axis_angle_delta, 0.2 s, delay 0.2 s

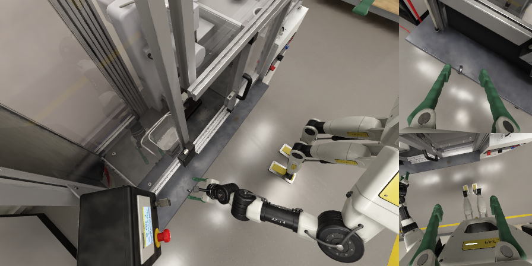R 356 59 1333, -3 0 -100, 0 -100 0, 124. L 486 713 692, 55 23 -80, 38 -92 0, 75. Camera 401 762 1661, 23 -29 -93, -80 -60 -1

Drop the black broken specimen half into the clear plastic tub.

right position: 0.0 0.0 0.0
left position: 0.8 1.1 -1.8; rotation: 0.03 -0.01 1.00 2.3; gripper: 3.5
